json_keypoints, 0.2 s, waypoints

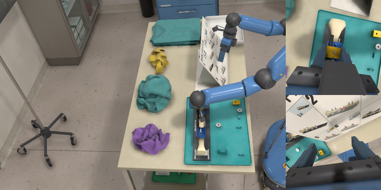R 526 27 218, 18 14 -97, -12 -98 -16, 94. L 586 342 116, 13 -52 -85, -97 -25 1, 38. Base. Camera 216 1498 1504, 36 -60 -71, -92 -36 -17
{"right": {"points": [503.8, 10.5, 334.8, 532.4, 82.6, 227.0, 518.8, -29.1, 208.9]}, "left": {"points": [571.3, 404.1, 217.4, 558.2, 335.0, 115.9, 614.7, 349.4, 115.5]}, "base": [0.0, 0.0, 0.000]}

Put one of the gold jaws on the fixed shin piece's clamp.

{"right": {"points": [503.9, 10.5, 334.9, 532.5, 82.6, 227.0, 518.8, -29.2, 208.9]}, "left": {"points": [571.3, 404.0, 217.1, 548.8, 332.6, 115.5, 624.5, 351.9, 115.2]}, "base": [-0.1, -0.2, 0.000]}
